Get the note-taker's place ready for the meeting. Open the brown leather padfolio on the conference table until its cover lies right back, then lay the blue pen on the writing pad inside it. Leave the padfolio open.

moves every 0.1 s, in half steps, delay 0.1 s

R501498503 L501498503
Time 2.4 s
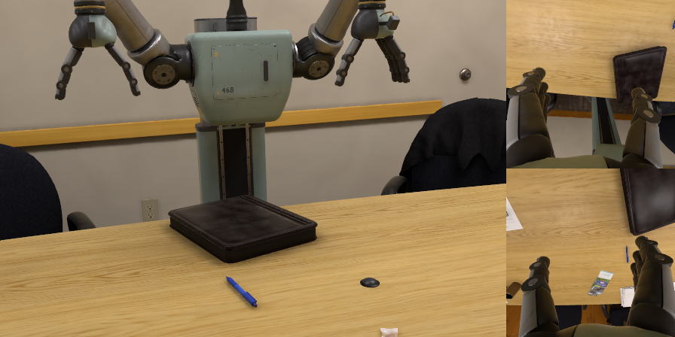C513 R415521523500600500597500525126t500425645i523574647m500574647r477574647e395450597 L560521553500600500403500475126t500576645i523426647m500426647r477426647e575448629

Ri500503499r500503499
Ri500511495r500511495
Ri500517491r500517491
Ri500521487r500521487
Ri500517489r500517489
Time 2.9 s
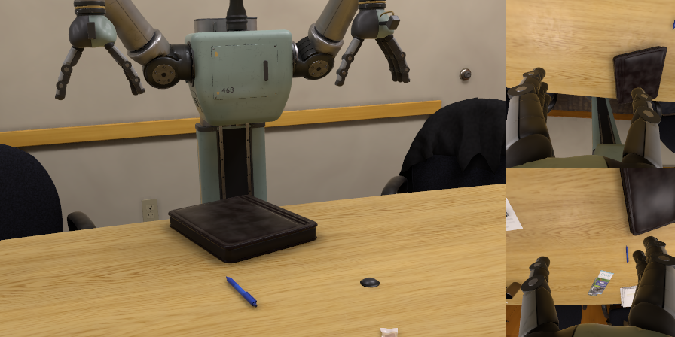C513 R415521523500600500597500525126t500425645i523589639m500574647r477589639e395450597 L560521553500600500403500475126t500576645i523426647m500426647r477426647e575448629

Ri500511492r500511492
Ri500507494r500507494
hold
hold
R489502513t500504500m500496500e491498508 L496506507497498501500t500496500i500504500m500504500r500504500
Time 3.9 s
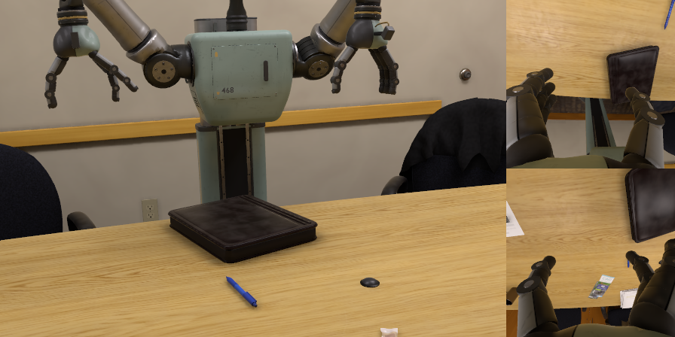C513 R401527535505600500596495528105t500437646i523602629m500560647r477602629e380450611 L555528557490599495405489471105t500563645i523440647m500440647r477440647e588452634

R427544564500496494500t500506499m500489499e434522562 L471540524490492516500t500494500i500511500m500511500r500511500
R430544563498496493500t500506500m500489500e439526561 L471540524492492516500t500494500i500510500m500510500r500510500
R434548564501496492500t500507500m500489498e450524559 L472540526492492516500t500493500i500504500m500504500r500504500
R437556565501494492500t500508500m500491496e457526557 L472540526490492516500t500492499i500504500m500504500r500504500
R446562564500494494500t500509500m500495497e456534555 L473540524490492516500i500499500m500499500r500499500
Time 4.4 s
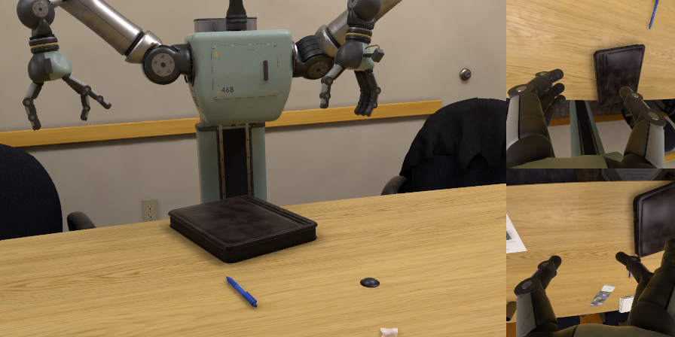C513 R384539550513599500594488532082t500445645i523602629m500545645r477602629e366456625 L547538563478597487409475466086t500555646i523451647m500451647r477451647e600460638

R455568563500496494500t500509499m500497496e453544550 L471540524490492516500t500494500i500506500m500506500r500506500
R472578558501496492500t500509496e457548540 L471542524492492516500t500502500i500501500m500501500r500501500
R489586551501496492500t500502498m500498499e464546530 L471542524492492516500t500499500i500501500m500501500r500501500
R516588539500496494500t500506501i500498502m500486497r500498502e465556516 L473540523490492516500t500496500i500502500m500502500r500502500
R542584527500496494500t500501499i500501500m500500499r500501500e466560499 L475540523490492516500t500483499i500508500m500508500r500508500
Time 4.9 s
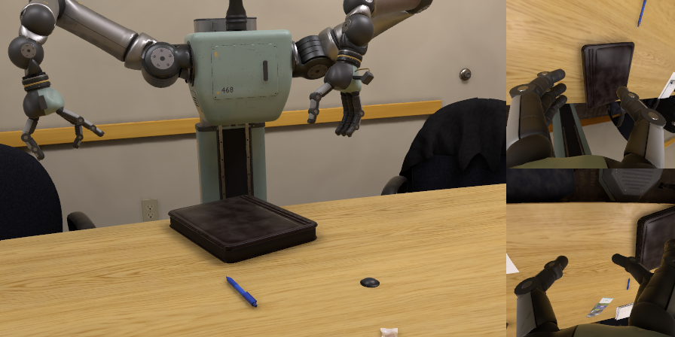C513 R377563566521598500591480536064t500455643i523602629m500537641r477602629e353471639 L538550569465590476418458461078t500550645i523454647m500454647r477454647e613474643

R562578515501494492500t500505499i500500501m500497499r500500501 L473542523492492516500t500499500i500499500m500499500r500499500
R575566504498494493500t500513498i500496504m500489498r500496504 L473542523492494516500t500502500i500497500m500497500r500497500
R585558498498496493500t500519496i500494505m500477493r500494505 L473544523490492516500
R591548493499496491500t500498496i500501499m500507501r500501499 L473544523490492516500
R593542487499496491500t500492497 L473544523490492516500
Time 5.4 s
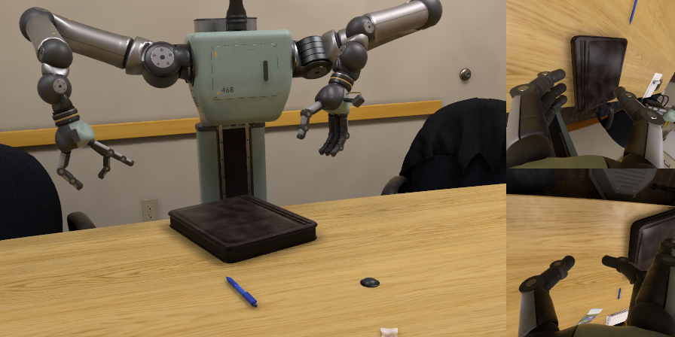C513 R398581567529596501588473540034t500469640i523598633m500521637r477598633e347486631 L530562574454582466428443459076t500547645i523454647m500454647r477454647e619485646

R594538484499496491500 L473542523492492516500
R592534483499496491500 L474542521492492516500
R586526483499496491500 L475540517491494514500
R587524481501496492500e525664434 L477542518491494514500e511540504
R591522481500496494500e540634431 L477544518491494514500
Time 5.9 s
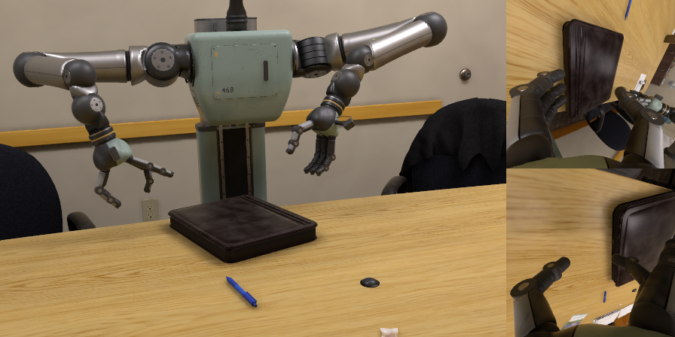C513 R423590562537593502584466543063t500459639i523603629m500539641r477603629e348520614 L523574579446572457440431460076t500548645i523454647m500454647r477454647e623497647

R599520477498494493500e551588426 L478546516492492516500
R603520478498496493500e551558431 L478548516492492516500
R599516477498496493500e550536435 L481548512490492516500e508570507
R583512480500496494500e545518443 L484542509492494512500e506566506
R567508485500496494500e536508457 L489534507494494511500e503550503
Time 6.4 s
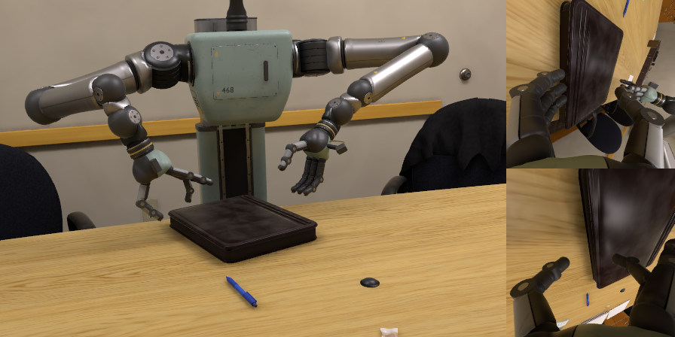C513 R446595555542591503580462547063t500459639i523603629m500539641r477603629e359534599 L517586581441562449452422461076t500548645i523454647m500454647r477454647e625510648

R550506490500498494500e528502467 L492526504495496509500
R532504492e515498480 L495518502496498505500
R514500496
R504498501498500499500 L499500502499500502500
hold
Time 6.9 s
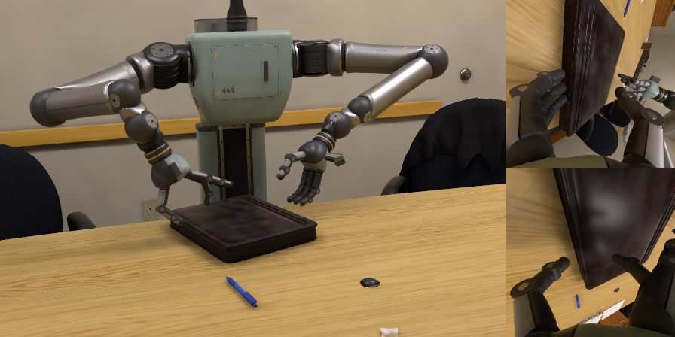C513 R456597552545589503578459548063t500459639i523603629m500539641r477603629e365535591 L516591581439558446457418462076t500548645i523454647m500454647r477454647e625518649

hold
hold
hold
R499498502 L499498502
hold
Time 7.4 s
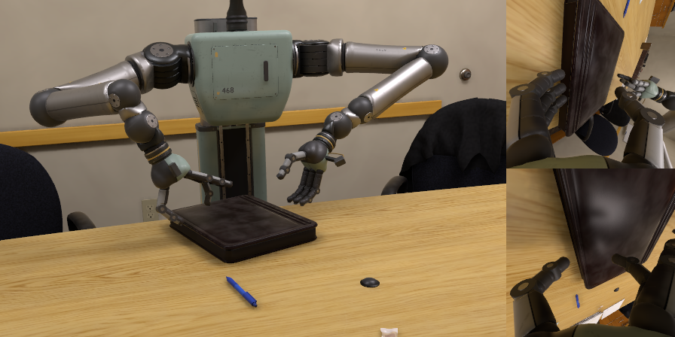C513 R456597552545589503578459548063t500459639i523603629m500539641r477603629e365535591 L516591581439557446457418462076t500548645i523454647m500454647r477454647e625518649

hold
R503514510497500503500e503498497 L492514499
R507528515496500507500e504496495 L483530494
R511532517496500507500 L482536490500498500500
R514530515496500507500 L484532490
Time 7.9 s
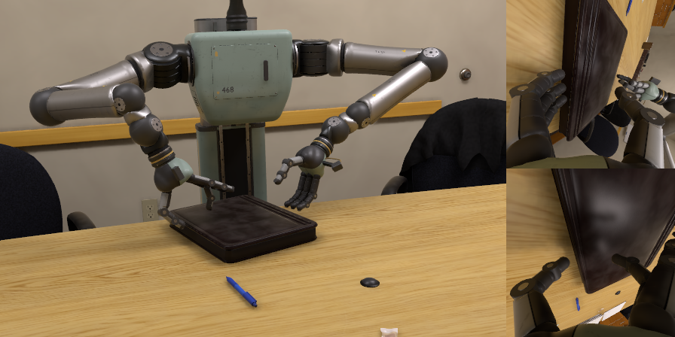C513 R457601554542591501579463548063t500459639i523603629m500539641r477603629e365534591 L513595580439557446457418462076t500548645i523454647m500454647r477454647e624520646

R516518514 L486522493
R515506512 L487512494
R513502511 L491504495
R511500510 L494500498
R508496507
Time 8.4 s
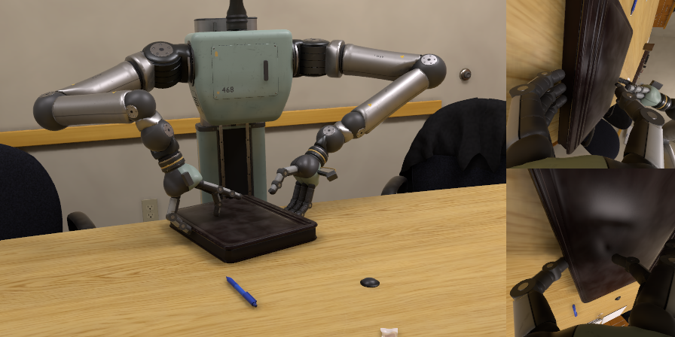C513 R461604557540592500580466549064t500458639i523603629m500539641r477603629e367537589 L510599578439557445458418462076t500548645i523454647m500454647r477454647e621524640

R506494506 L499500502
R504488506501500496500t500503500
R503482503504500493500 Lr500501500
R503472503509500486500t500505500 L499498502
R503462503513500479500t500506500
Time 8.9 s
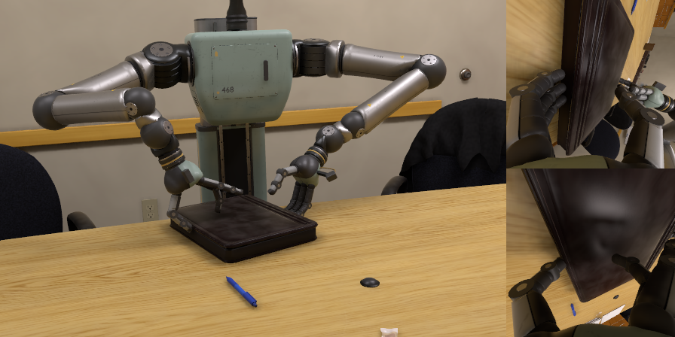C513 R462601558544590503578460547067t500455640i523603629m500539641r477603629e366536590 L510599578439557445457418461076t500548645i523454647m500454647r477453647e620524639

R502452505516498472500t500507499
R503446503519498469500t500509499 Lr500502500
R503444503520500467500
R506444506520500467500t500509499 Lr500503500
R508446507521498465500t500509499 Lr500504500
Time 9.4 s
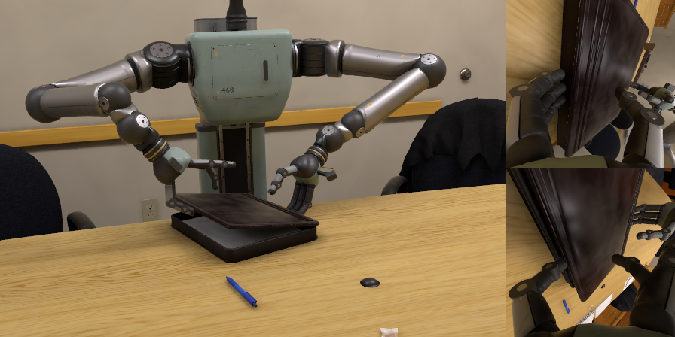C513 R462587558566573516564434539065t500457639i523603629m500539641r477603629e360532597 L510599578439558446457418461076t500548645i523454647m500454647r477451646e621524639

R509450510522498465500
R508452507519500469500t500505500 Lr500505501
R510456508518500472500t500503500
R515462512512500479500t500501500
R516472514506500487500t500500501 Lr500505500
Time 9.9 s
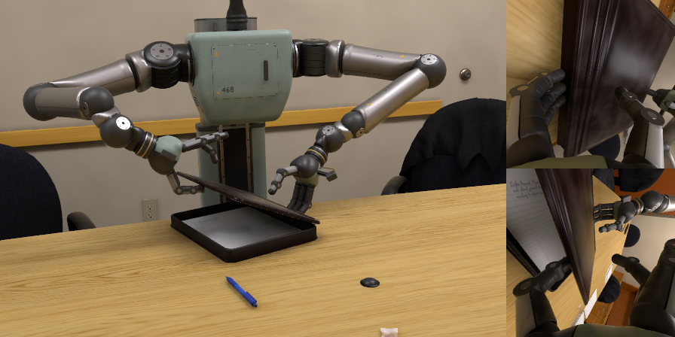C513 R466575560583550526543414526058t500464639i523603629m500539641r477603629e357532600 L510599578439558446457418461076t500548645i523454647m500454647r477452647e620524639

R511484510t500499500 Lr500505500
Rt500498500
Rt500498500 Lr500505500
Rt500498500
Rt500498500
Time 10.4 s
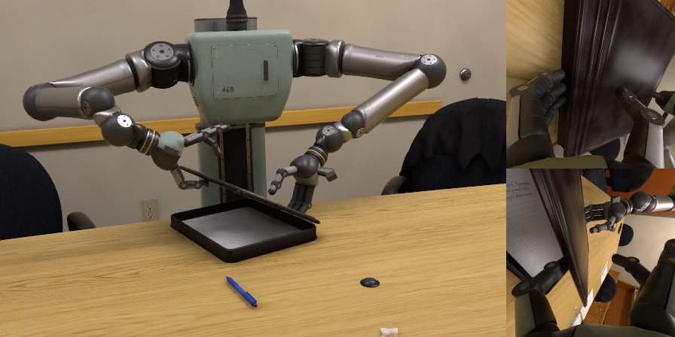C513 R467573561584548526542413525061t500461639i523603629m500539641r477603629e357532601 L510599578439558446457418461076t500548645i523454647m500454647r477453647e620524639

R503496503 L501494503r500506500
R510484508501502496500t500499500 L514482513e512502532
R518468515502506494500 L532466524e524490559
R528452522502508494500 L549446523r500499500e531470576
R539440528502508494500 L555426512r500496500e528452577
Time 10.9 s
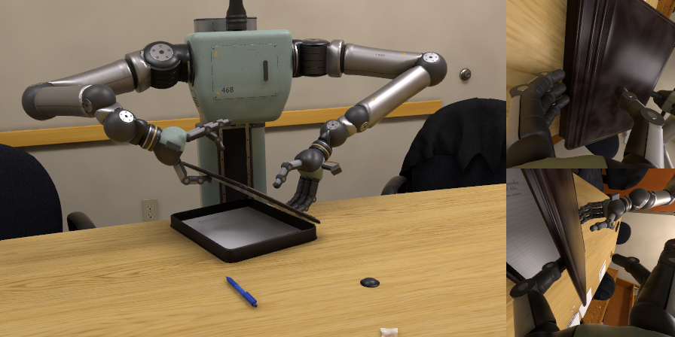C513 R470568562586545525540411523064t500458639i523603629m500539641r477603629e356531602 L514594581439557445457418461077t500548645i523454647m500454647r477458647e623523646

R550434534502506494500t500501500 L553416499
R555432536502506494500 L547414486
R562438540503508492500 L540412476
R567444544503508492500 L533408471r500499500
R570452547503506492500t500502500 L527408469
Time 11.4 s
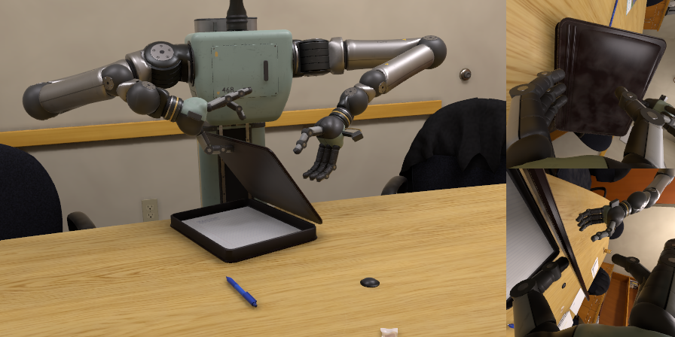C513 R487550573590539519536409518064t500458639i523603629m500539641r477603629e358533599 L528569577439557445458418462077t500548645i523454647m500454647r477454647e629510665

R572458548502508494500 L520408467
R572468548502508494500 L512406464e494454487
R570478547503508492500 L503406465
R560486542501508492500 L495420473
R551492536501508492500 L491440484
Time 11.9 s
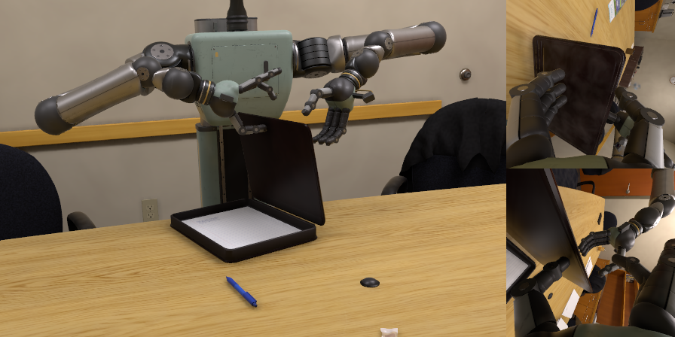C513 R505543583593534514532406514063t500459639i523603629m500539641r477603629e367540591 L531547569439557445457418462077t500548645i523454647m500454647r477454647e628501663

R539496528502506494500t500499500 L503468499
R524498517501506496500t500501498m500498498 L517494512
R498500493497504501500t500505493m500495493 L530508523
R475502468495502509500t500508490m500492490 L541516529
R459508441492500518500t500510492m500491493 L553526537
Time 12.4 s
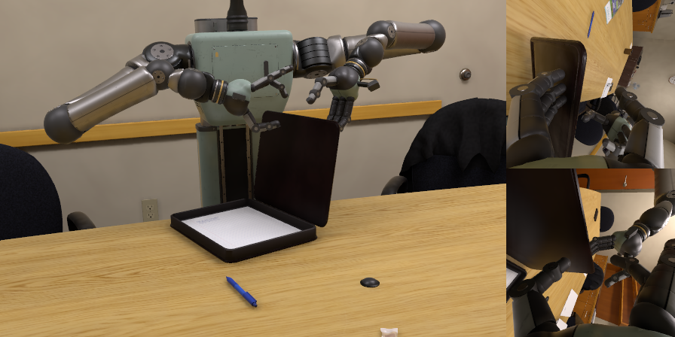C513 R510542584594534509533406513053t500464634i523603629m500534634r477603629e373544587 L537543571439557445457418462077t500548645i523454647m500454647r477454647e629502670

R454516425492498525500t500508495m500490496 L561538544
R456524417491498526500m500490499 L569550547
R460528414489498526500t500503499m500494499 L570560547
R464532414489498526500t500503501m500495500 L564568543
R468534413491498526500t500504501 L558576541
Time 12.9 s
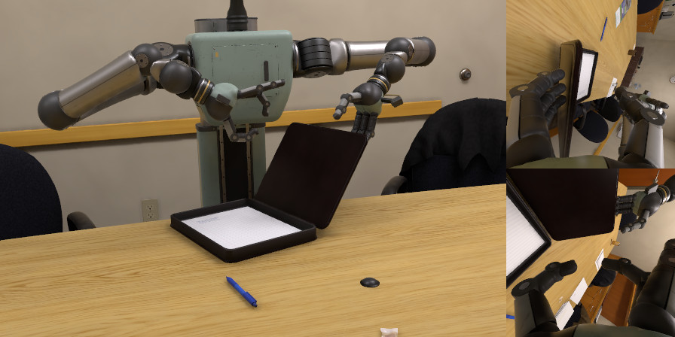C513 R499549564584553507551417521033t500472628i523603629m500523631r477603629e372536584 L553556582439557445457418462077t500548645i523454647m500454647r477453647e629512689

R472536416491498526500t500506501 L550582534
R474538415489500526500t500505499i500499501m500496498r500499501 L545588530r500502500
R476542416489500526500t500501500i500500499m500499500r500500499e534464467 L536590525
R480544417489498526500t500502500i500500499r500500499e532448469 L527588520
R480544415488498528500t500502499i500498501m500494498r500498501e539442467 L519584517r500503500
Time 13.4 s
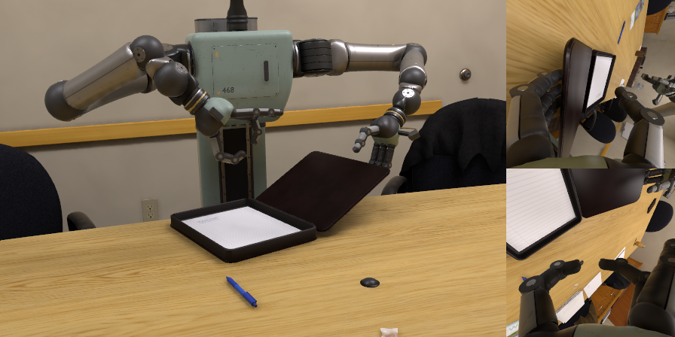C513 R492561541569572504568433529025t500477629i523602630m500519630r477602630e380530576 L566579589439557445457418462077t500548645i523454647m500453647r477452647e626517701

R480546415488500528500t500501500i500501500m500501500r500501499e542444470 L516576514
R484548418489500526500i500500501r500500501e548450472 L515560512
R484550418487500525500i500501500e555460470 L513548513r500503500
R486552419487500525500r500501500e562470473 L511536510
R489554422489500526500e571470472 L513526511
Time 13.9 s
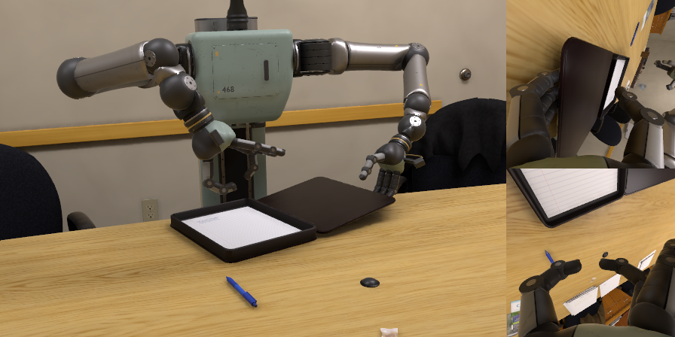C513 R486576515548588496583457536024t500478629i523602630m500520630r477603629e395514566 L571598592439557445457418462077t500548645i523454647m500453647r477454647e627517698

R491556421489500526500e581478473 L514514513
R492554423489500526500i500501499e589488475 L513504517
R494560426489498526500 L512498521
R497564429487498525500 L512494525
R500564439488500523500 L516478533
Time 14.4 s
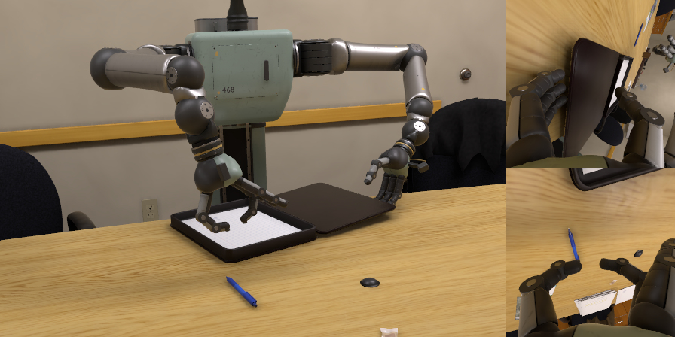C513 R483593494525596488589481541025t500478629i523601630m500520630r477602630e420511560 L575600597439557445457418462077t500548645i523454647m500453647r477455647e625518703

R503556454491500520500 L517460542r500501500
R504544470493500514500 L516438546r500499500
R504532482495500509500 L510424546
R502520494496500505500 L504426537
L502438526r500499500
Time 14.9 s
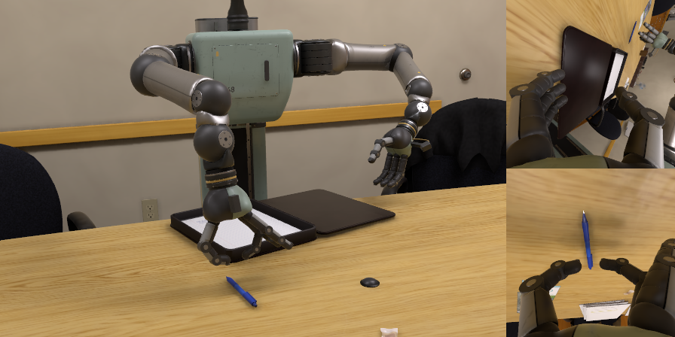C513 R483603486513598484591495542025t500478629i523601630m500520630r477602630e437516560 L579584608440558445457418462077t500548645i523454647m500453647r477455647e617517721

R499500502 L500464513
hold
L497498501
hold
hold
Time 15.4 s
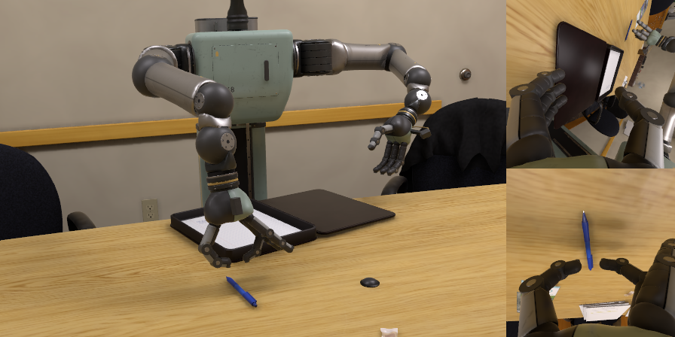C513 R483604485513598483591495542025t500478629i523601630m500520630r477602630e438516560 L580580610439558445457418462077t500548645i523454647m500453647r477454647e616517724

hold
R495498502 L496498501
R494500504 L496496501
hold
hold
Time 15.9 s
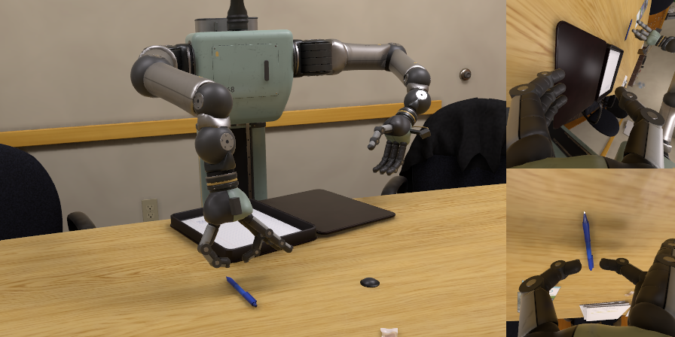C513 R483604486513598483591495542025t500478629i523601630m500520630r477602630e437516560 L579580610439558445457418462077t500548645i523454647m500453647r477454647e616517724

hold
R501510496
R504522489
R505534487
R505540487
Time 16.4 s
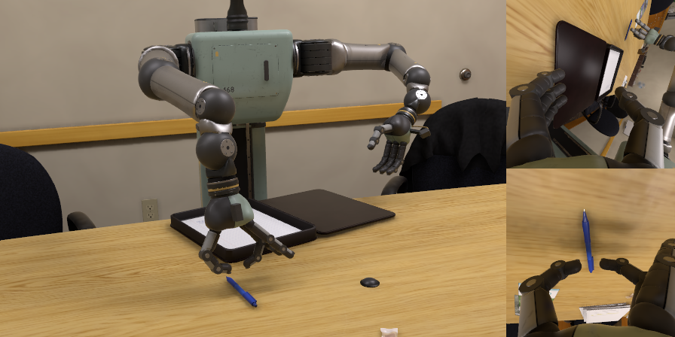C513 R484608483513598483591495542025t500478629i523601630m500520630r477602630e444519561 L579580610439558445457418462077t500548645i523454647m500453647r477454647e615517724

R501536490
R501530496
R498522499
R497520503
R497514503
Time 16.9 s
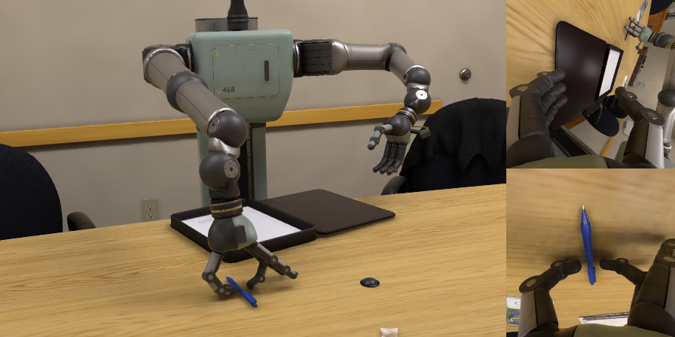C513 R485616482513598483591495542025t500478629i523601630m500520630r477602630e455526565 L579580610439558445457418462077t500548645i523454647m500453647r477454647e615517724

R497510503
R498510506
Rt500499502 L498500499
Rt500502502m500497501r500501499
Rt500503502m500496501
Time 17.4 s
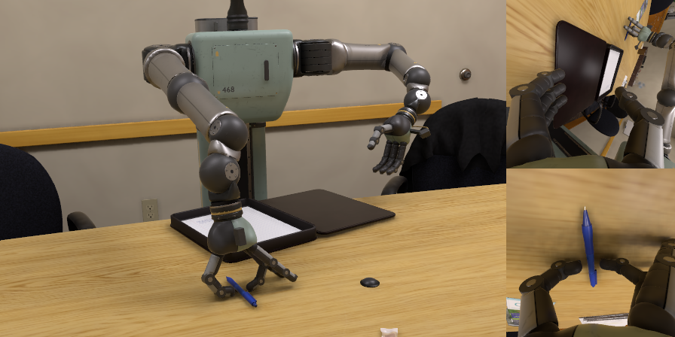C513 R484617481513598483591496542024t500479627i523601630m500520630r477602630e456527565 L579580610439558445457418462077t500548645i523454647m500453647r477454647e616516724

Rt500503502m500495501
Rt500503501m500495500
Rm500495500
Rt500502501m500495500
Rt500502502m500495501
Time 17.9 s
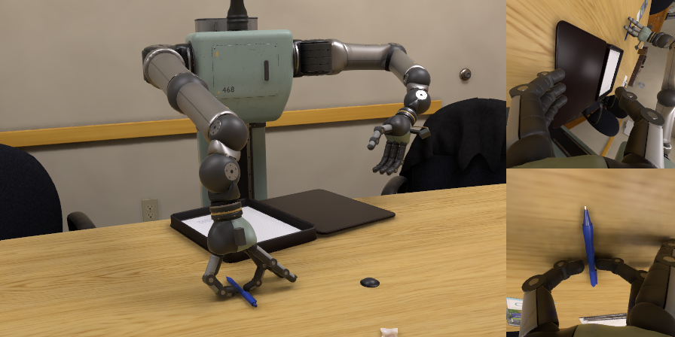C513 R484617481513598483591496542013t500483627i523601630m500513630r477601631e456527565 L579580610439558445457418462077t500548645i523454647m500453647r477454647e616517724

Rt500503502m500496501
Rm500496501
Rt500503501m500495500
Rt500499501m500499500
Rt500501499i500499500m500496497r500500499
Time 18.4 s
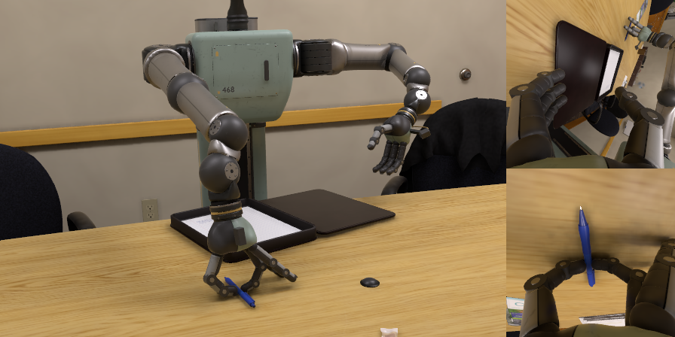C513 R484616481513598483591496542006t500485628i523601630m500508631r477601631e456527565 L579580610439558445457418462077t500548645i523454647m500453647r477454647e616517724

Rt500503498i500496503m500493495r500497503
Rt500504499i500493505m500492496r500494505
R498504506t500505499i500492506r500493505
R496496505i500492506r500493505e491494495
R494488504t500506498i500492506m500492496r500494504e482484492
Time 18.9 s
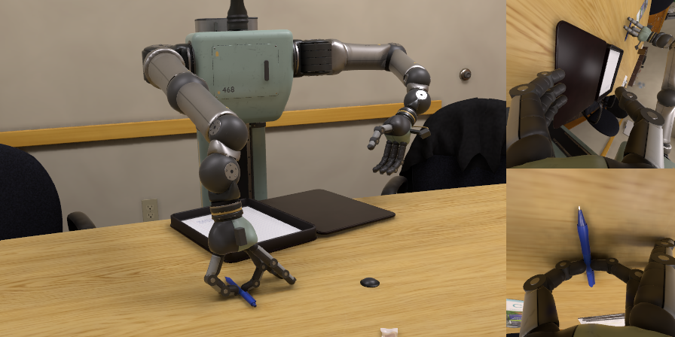C513 R485616482514598484591494542004t500485628i523595635m500507630r477592638e455526565 L579580610439558445457418462077t500548645i523454647m500453647r477454647e616517724

R493480502r500493504e476476490
R497468503r500494504
R496454505t500504499m500494497r500494503
R498456506t500502499i500503498m500496498
R496478505i500505497r500499500
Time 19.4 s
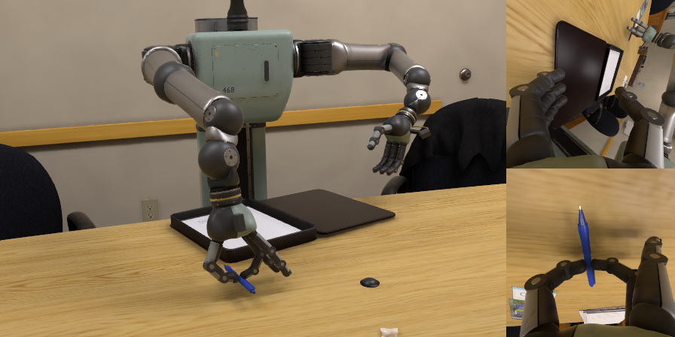C513 R485609481513598483591495542004t500486628i523587642m500507630r477584642e449520562 L579580610439558445457418462077t500548645i523454647m500453647r477454647e616517724

Rt500502499i500506496
hold
R499498504
R496492511i500502499r500502499
R494480523501500498500
